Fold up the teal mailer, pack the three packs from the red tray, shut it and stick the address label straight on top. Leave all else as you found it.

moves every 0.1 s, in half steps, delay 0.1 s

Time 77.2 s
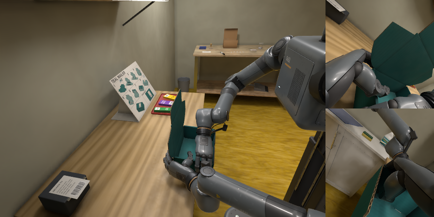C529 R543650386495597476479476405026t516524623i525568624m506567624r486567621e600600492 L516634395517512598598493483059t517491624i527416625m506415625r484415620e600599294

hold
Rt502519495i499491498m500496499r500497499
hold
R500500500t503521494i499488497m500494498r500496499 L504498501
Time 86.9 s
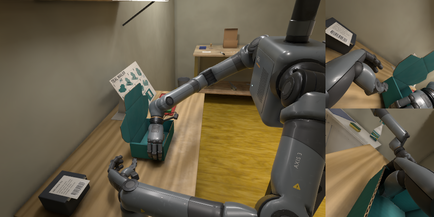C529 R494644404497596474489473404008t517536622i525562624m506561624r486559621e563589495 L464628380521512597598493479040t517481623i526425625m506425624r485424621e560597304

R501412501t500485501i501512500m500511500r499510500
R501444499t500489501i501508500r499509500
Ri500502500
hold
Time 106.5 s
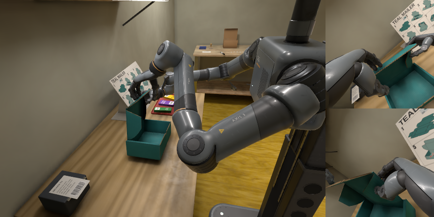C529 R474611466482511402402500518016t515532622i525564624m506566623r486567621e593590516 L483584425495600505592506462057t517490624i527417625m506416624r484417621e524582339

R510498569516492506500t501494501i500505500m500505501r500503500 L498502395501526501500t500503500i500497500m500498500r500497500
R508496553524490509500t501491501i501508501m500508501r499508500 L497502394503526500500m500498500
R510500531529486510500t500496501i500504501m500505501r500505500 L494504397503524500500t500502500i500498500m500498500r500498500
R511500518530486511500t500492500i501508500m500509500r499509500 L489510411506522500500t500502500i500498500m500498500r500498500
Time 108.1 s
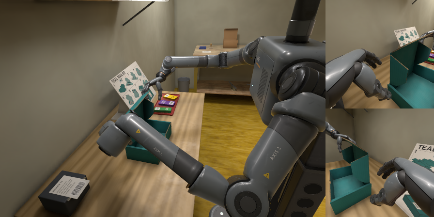C529 R485616489502579439410475465059t517509623i527584625m506585624r484585621e593576524 L458611397520577560578525443078t516501624i528407625m506406624r483406621e547599318

R520516543526476510500t500498500i500502500r500502500 L473538508526480486500
R522520556524474509500t500497500i500502500m500502500r500502500 L475536510525478485500t501499500
R524524566522472509500i500502500m500502500r500502500 L476536508525476485500i500501500m500501500r500501500
R524526568520472508500t500497500i500503500m500503500r500502500 L476536508525476485500t500496500i500503500m500502500
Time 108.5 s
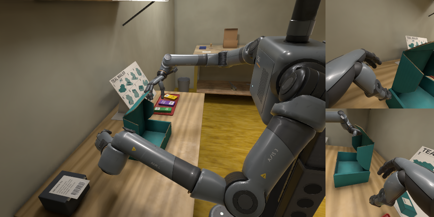C529 R490621500504590456420477445064t517506623i527587625m506587624r484587621e593574525 L452618399517561577588525460078t517500624i528407625m506406624r483406621e549604324

R523526567520472508500r500502500 L479538508523478486500t500499500i500501500m500501500
R524526568523472508500t500498500i500503500m500502500r500503500 L479538508523478486500
R525526567523472508500t500498500m500502500 L482536508522480485500
R525526567522472509500t500497500i500502500m500503500r500503500e482486499 L490522505514488491500
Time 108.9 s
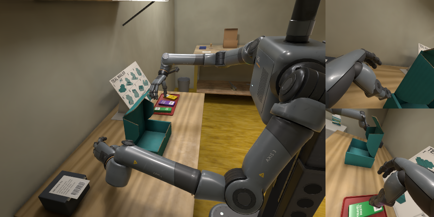C529 R495627515506596472435482426069t517504623i527590625m506590624r484590621e589574524 L447626401509545589596521480075t517499624i528408625m506408624r483407621e552608331

R525526567522470509500 L497508503506494497500
R525526567523472508500t500497500i500502500m500502500r500502500 L500500500
R524526566521472506500i500502500m500502500r500502500
R525526567523472508500t500498500i500503500m500502500r500502500
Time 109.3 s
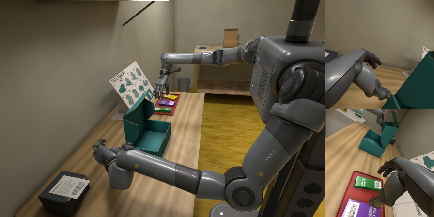C529 R500633531504599488453491412075t517501623i528592625m506592624r483593621e585572523 L446627402507540591597519484075t517499624i528408625m506408624r483407621e553610333

R524524563520474508500
R516516539513484504500
hold
hold
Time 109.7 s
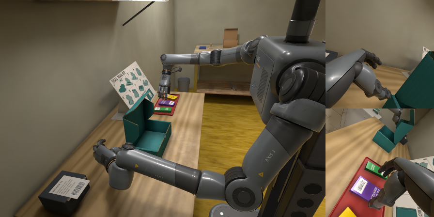C529 R504637542501600500467500405078t517499623i528594625m506594624r483594621e581571521 L446627402507541591597519484075t517499624i528408625m506408624r483407621e553610333

R500498500501500501500
hold
hold
hold
hold
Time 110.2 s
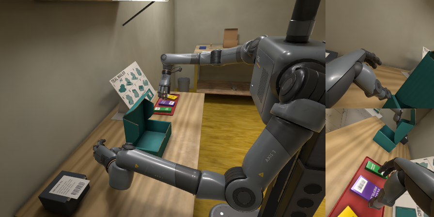C529 R504637542500600501468501405078t517499623i528594625m506594624r483594621e582571522 L446627402507541591597519484075t517499624i528408625m506408624r483407621e553610333

R501498499
R504496498
hold
hold
hold
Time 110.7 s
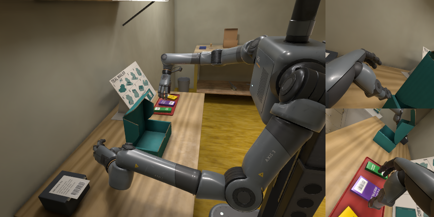C529 R504636542500600501468501405078t517499623i528594625m506594624r483594621e582571522 L446627402507541591597519484075t517499624i528408625m506408624r483407621e553610333

R499524501
R497544503497500500500
R496552502497498500500
R496546502t500501500i500499500m500499500r500499500
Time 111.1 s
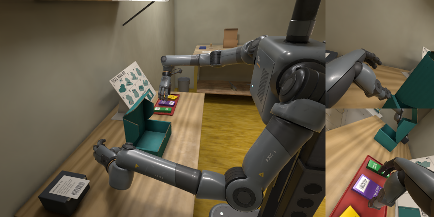C529 R504640542500600500467500405078t517499623i528594625m506594624r483594621e580572520 L446627402507541591597519484075t517499624i528408625m506408624r483407621e553610333

R500540500
R501532499i500499500
R501520499
hold
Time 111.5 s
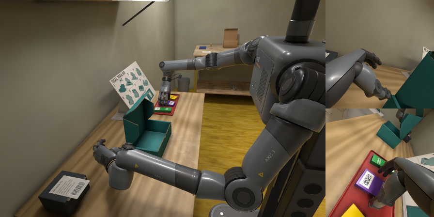C529 R504649542500600499468499405077t517500623i528593625m506593624r483593621e573575515 L446627402507541591597519484075t517499624i528408625m506408624r483407621e553610333

hold
Rt500504500i500498500m500497500r500497500
Rt500506500i500496500m500495500r500495500
Rt500506500i500496500m500495500r500495500
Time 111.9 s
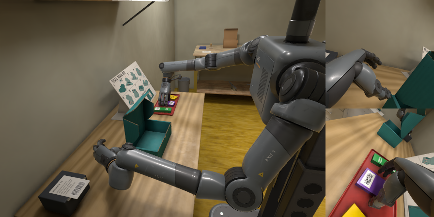C529 R504651542500600500468500405073t517502623i528592625m506592624r483592621e572575515 L446627402507541591597519484075t517499624i528408625m506408624r483407621e553610333

Rt500506500i500496500m500495500r500495500
Rt500506500i500496500m500495500r500495500
Rt500505500i500496500m500495500r500495500
Rt500505500i500496500m500495500r500495500
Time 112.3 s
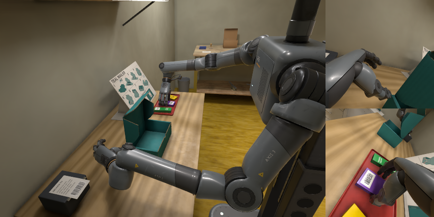C529 R504651542500600500468500405061t517509623i527588625m506586624r484586621e572575515 L446627402507541591597519484075t517499624i528408625m506408624r483407621e553610333

Rt500504500i500495500m500495500r500495500
Rt500504500i500495500m500495500r500495500
Rt500499500i500495500m500501500r500495500
Ri500495500m500501500r500501500
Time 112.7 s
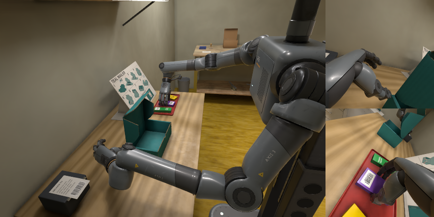C529 R504651542500600500468500405053t517512623i527582625m506581625r484580621e572575515 L446627402507541591597519484075t517499624i528408625m506408624r483407621e553610333

Rt500504500i500499500m500499500r500499500
Rt500510500i500499500m500497500
Rt501514499i500496499m500496499
hold
